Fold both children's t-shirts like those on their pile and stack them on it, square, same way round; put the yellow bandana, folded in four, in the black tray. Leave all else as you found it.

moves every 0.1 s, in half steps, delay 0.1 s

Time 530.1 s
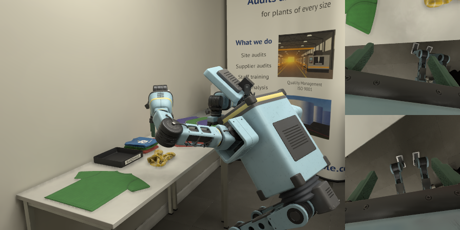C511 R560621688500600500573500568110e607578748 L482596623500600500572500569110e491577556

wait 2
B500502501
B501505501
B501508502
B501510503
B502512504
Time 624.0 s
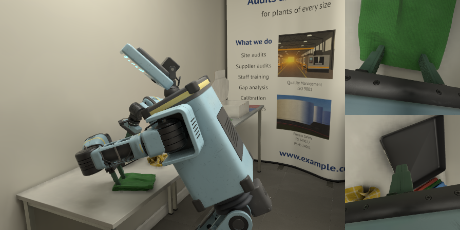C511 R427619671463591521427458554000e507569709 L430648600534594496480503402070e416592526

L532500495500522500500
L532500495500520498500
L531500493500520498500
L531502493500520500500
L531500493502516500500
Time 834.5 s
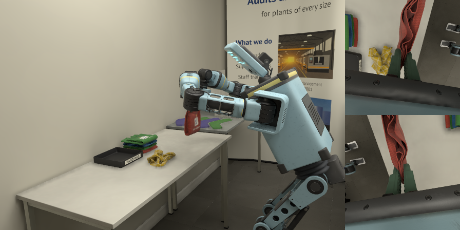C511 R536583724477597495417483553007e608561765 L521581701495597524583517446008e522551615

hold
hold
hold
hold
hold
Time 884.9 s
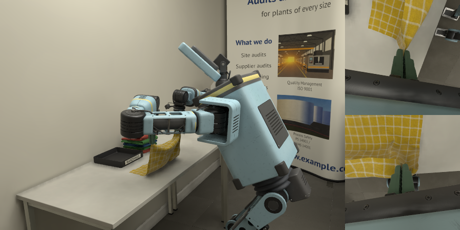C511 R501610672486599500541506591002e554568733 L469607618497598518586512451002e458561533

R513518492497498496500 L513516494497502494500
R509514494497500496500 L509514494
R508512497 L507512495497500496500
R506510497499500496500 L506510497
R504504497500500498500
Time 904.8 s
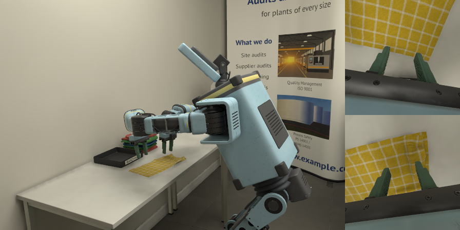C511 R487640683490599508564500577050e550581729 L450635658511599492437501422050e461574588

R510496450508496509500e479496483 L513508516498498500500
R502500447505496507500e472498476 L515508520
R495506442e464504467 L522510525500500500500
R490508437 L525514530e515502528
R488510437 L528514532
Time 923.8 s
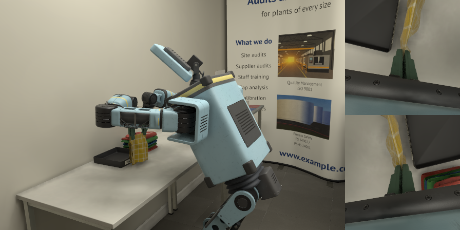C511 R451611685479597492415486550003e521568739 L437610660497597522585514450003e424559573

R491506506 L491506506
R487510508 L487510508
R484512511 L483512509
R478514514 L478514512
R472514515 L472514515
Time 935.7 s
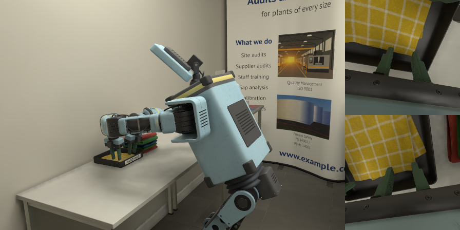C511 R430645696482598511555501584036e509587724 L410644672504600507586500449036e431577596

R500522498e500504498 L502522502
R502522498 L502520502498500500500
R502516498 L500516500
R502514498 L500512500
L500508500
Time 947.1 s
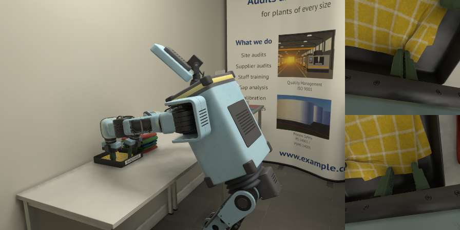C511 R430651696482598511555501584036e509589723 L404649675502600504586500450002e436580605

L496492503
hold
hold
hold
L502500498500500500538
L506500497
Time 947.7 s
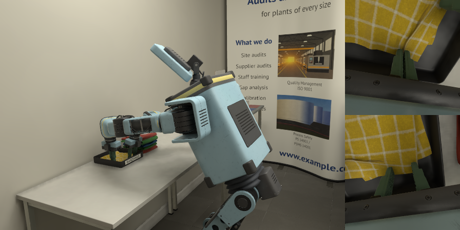C511 R430651696482598511555501584036e509589723 L404648675502600504586500450007e436580605

L509500494
L511500494
L509500494
L507502495
hold
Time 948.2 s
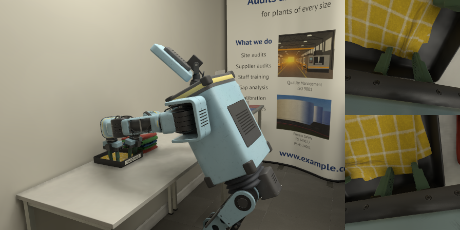C511 R430651696482598511555501584036e509589723 L406648674502600504586500450040e434579602

hold
hold
L500504502
L498508502
L498510502
L498510502
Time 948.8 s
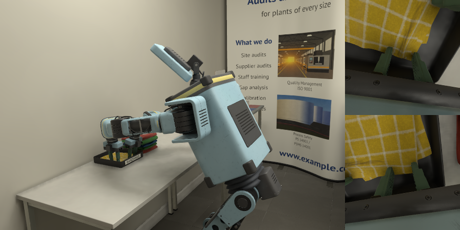C511 R430651696482598511555501584036e509589723 L406649674503600504586500450040e435580602

hold
hold
L498508500503500504500
L498508500503500506500
L500506498503500504500
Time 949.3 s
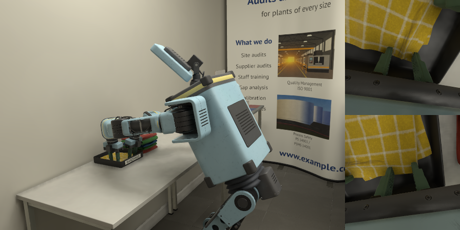C511 R430651696482598511555501584036e509589723 L406649674500600506586503450040e434580601

hold
hold
L500508500500500500497
hold
hold
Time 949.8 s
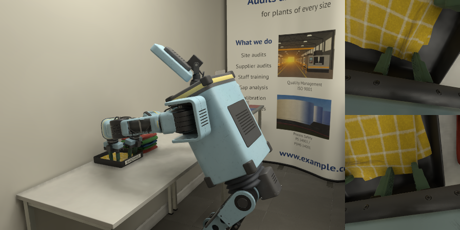C511 R430651696482598511555501584036e509589723 L406649674499600507586504450037e434580600

L498508498500500500497
hold
L498508500500500500497
hold
L498508500500500502497
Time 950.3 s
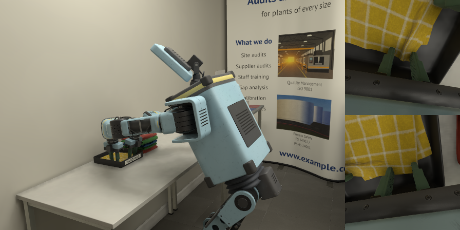C511 R430651696482598511555501584036e509589723 L406649674500600506586503450031e434580601

hold
L498508498500500500497
hold
L500508498500500500497
hold
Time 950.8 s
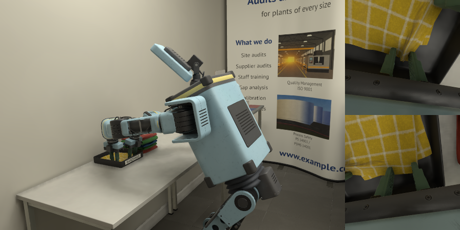C511 R430651696482598511555501584036e509589723 L406649674500600506586504450023e434580600

L498508498500500500497
hold
L500508500500500500497
hold
L500508498500500500497
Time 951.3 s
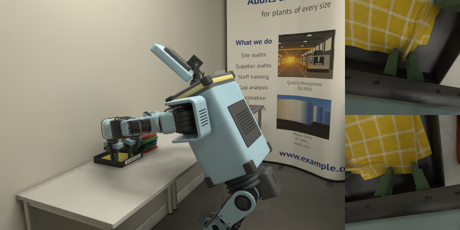C511 R430651696482598511555501584036e509589723 L406649674499600507586504450018e434580600

hold
L498508498498500500497
hold
L500508498500500500497
hold
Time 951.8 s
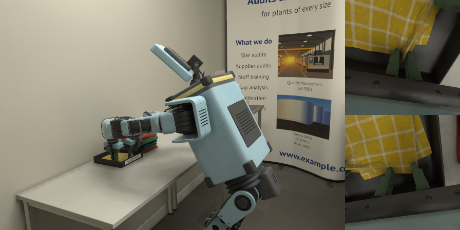C511 R430651696482598511555501584036e509589723 L406649674499600506586504450011e433580600

L498506498500500500497
hold
L498506500498500500497
hold
hold
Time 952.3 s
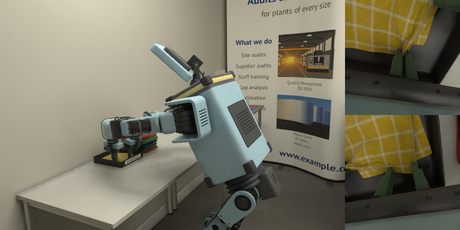C511 R430651696482598511555501584036e509589723 L406649674499600506586504449003e434580601

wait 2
L498508498500500500507
hold
L496508499
L494508501
hold
L494508501
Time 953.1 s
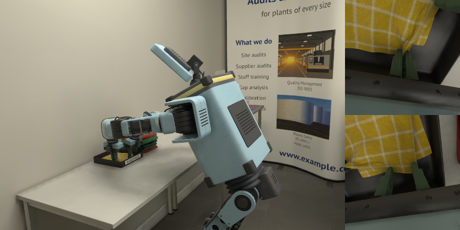C511 R430651696482598511555501584036e509589723 L406649675499600507586504449004e434581601

hold
L494508499
L492508499
L492508501
L492508501
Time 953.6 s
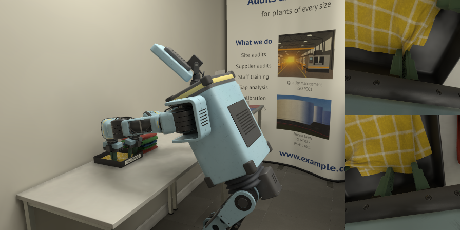C511 R430651696482598511555501584036e509589723 L405649675500600507586504449004e435581602

hold
L494508499
L492508499
L492508499
hold
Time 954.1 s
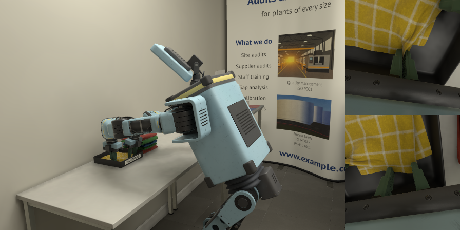C511 R430651696482598511555501584035e509589723 L404649676500600507586504449004e435581603

hold
hold
R501506504498506500500 L496506499502500500504
R501506504494512501500 L496506499506500497500
R499504504492520503500 L496504499508500497500
R499504506490524504500 L498504498509498494500
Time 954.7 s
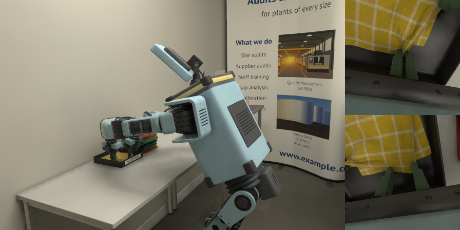C511 R430650696481598509561505579035e510590724 L404649676501599510586504449003e434581602

R499504508490528504500 L500502498511500494500
R499506508494530503500 L500500500513500494500
R499506506500526500500 L500500500513500494500
R501506504505518495500 L500498500513500494500e488500478
R501508504507512495500 L500498500509500494500
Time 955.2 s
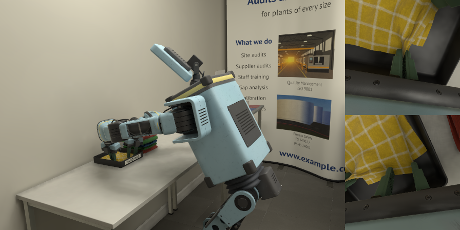C511 R429650697482598511577507564035e509591723 L404649676507597521586505449003e432582595

R501508504506506497500 L500498500508500497500
R500506502504502497500
hold
hold
hold
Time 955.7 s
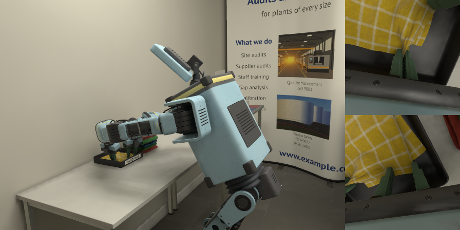C511 R429650697484598514579504562036e508591721 L404649676508597525586506450003e431583594

R500506502493500495497
R500506502487500492500
R500506502489500494497
hold
R500506498500500498497
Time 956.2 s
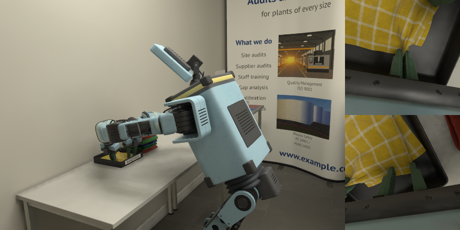C511 R429651698488599508579504562030e508591721 L404649676508597525586506450003e431583594

R498506498
R496506499500500500497
R496506499
R495506497500500500497
R495506497
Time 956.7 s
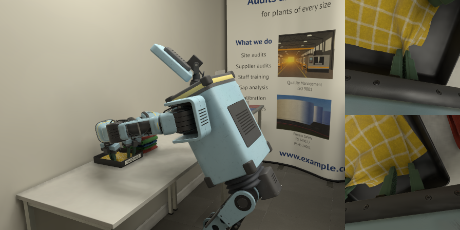C511 R428651697489599508579504562021e507591719 L404648676508597525586506450003e431583594

R495504497500500500497
R495504497
R495504497500502502497
R495504497
R495504497500500500497
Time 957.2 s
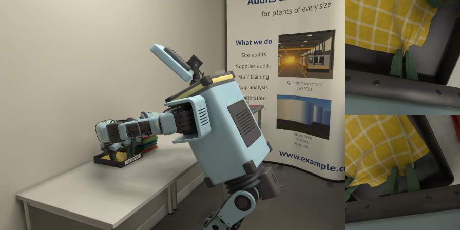C511 R427651696488599509579504561016e506591718 L404649676508597525586506450003e431583594

R495504497e495494497
R495504497500500500497
hold
R498504498498500500497
hold
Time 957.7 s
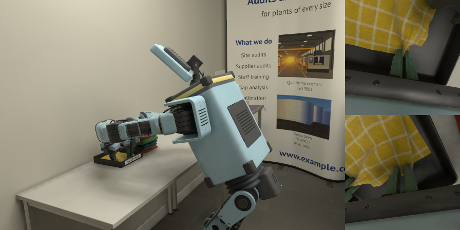C511 R427651695489599508579504561005e505590717 L404648676508597525586506450003e431583594

R498504498500500500497
hold
R500504500
hold
hold
R500500500500500500504 L500496500
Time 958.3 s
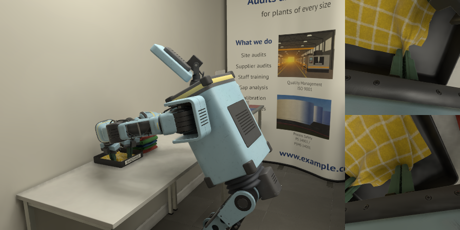C511 R426651695489599508579504561002e505590717 L404649676508597525586506450003e431583594

R498494500500498500500 L498492500
R494484501498496500500 L498488500
R494476501498494500500 L498484500
R492472501500494500500 L496480503502500502500
R490472504502492500500 L494480503
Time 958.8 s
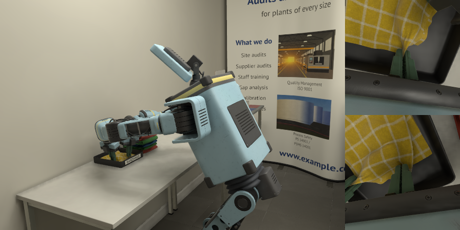C511 R425646696488599507576504564002e504588718 L404645676508596525586506450003e430581593

R488472504500492500500 L494480503500500502500
R488470504500490500500 L495478505501500504500
R489470506502490502500 L493478507503500504500
R487472508504490501500 L491478506503500504500
R485472510502488502500 L489480506503500504500
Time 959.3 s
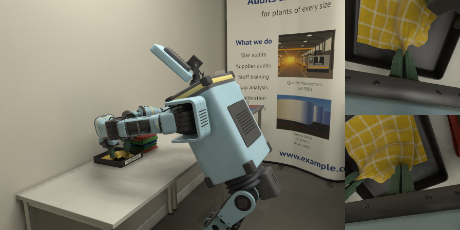C511 R422639697487599508570503571002e502584717 L402639677505596527586509450003e430578593

R484472511502488500500 L487480508503500504500
R482472511502488502500 L485480510503500504500
R479472509502488502500 L485478510503500506500
R482474511502490502500 L485480508503500506500
R483478509504492501500 L485484508503500504500
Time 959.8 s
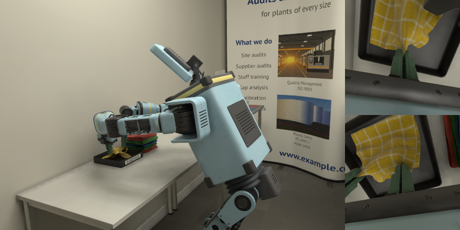C511 R417631700486599508562503578002e500579715 L398633680501596529585514450003e430576594

R485482508502492502500 L487488506
R489490506 L491492506500500502500
R494496503500498500500
R498498500
hold
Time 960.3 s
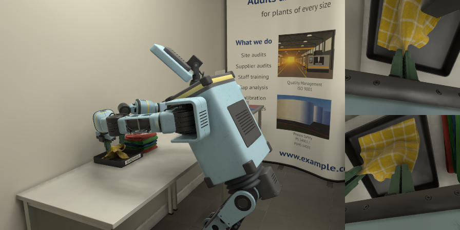C511 R415628701485598509559502581002e499577713 L396632681500596530585516450003e431575596

hold
R500488500502500502500 L500488500502500502500
R498474502503498504500e501480508 L500476498507500503500
R496460503503496506500 L498462498509502505500
R494452503505496505500 L498458498509502505500e488476478
R494448501505496507500 L500454500509502505500
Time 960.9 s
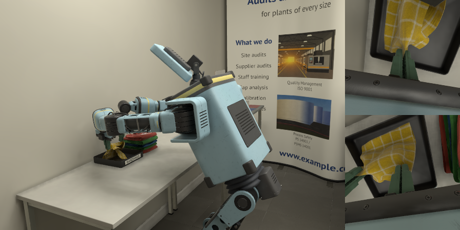C511 R414622701482598510558502582002e499572714 L396626681498594534584520450003e428572592

R494444503505498507500 L498452498511500506500
R496446503505498507500 L500454498511502506500
R496448503505496507500 L498454498509502505500
R496458503505496505500 L498462500507500505500
R496468503503498504500 L500472500507500503500
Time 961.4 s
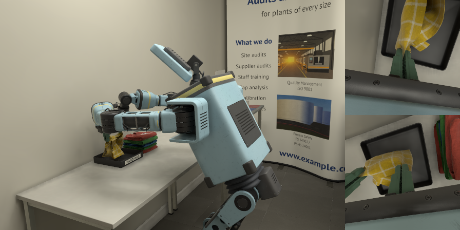C511 R413608702475596515555502584002e500566716 L396613680493591542583529451003e426567585

R498484500 L500486500
hold
hold
hold
L502500500500500502500
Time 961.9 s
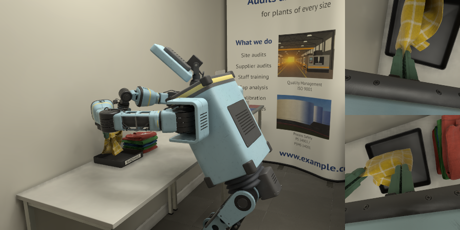C511 R412605702474595515555502584002e500565716 L396611680493589544582530452003e426567584

hold
hold
L498500500
hold
hold
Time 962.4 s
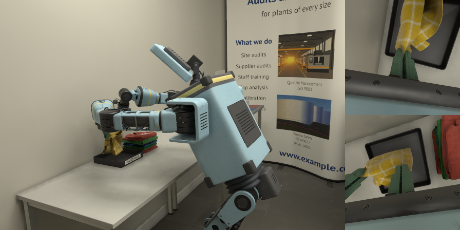C511 R412605702474595515555502584002e500565716 L396611680492589544582531452003e426567584

hold
hold
hold
hold
hold
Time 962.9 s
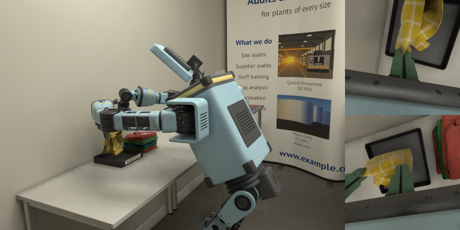C511 R413605702474595515555502584002e500565716 L396611680492589544582531452003e426567584

hold
hold
hold
hold
hold
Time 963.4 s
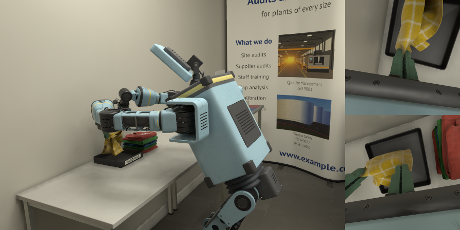C511 R413605702474595515555502584002e500565716 L396611680492589544582531452003e426567584

hold
hold
hold
hold
R500498500498500502500 L500496500494498503500
